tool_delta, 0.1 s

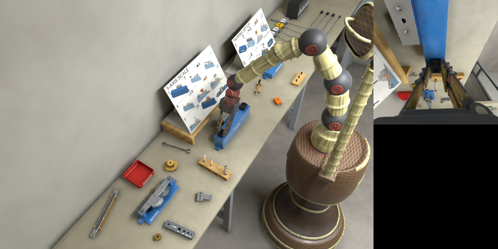R 99 1365 1152, -23 92 -32, 82 0 -58, 29. Base. Camera 1472, -5 75 66, 100 7 0

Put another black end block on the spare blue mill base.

R500501500500500500511 B500500500
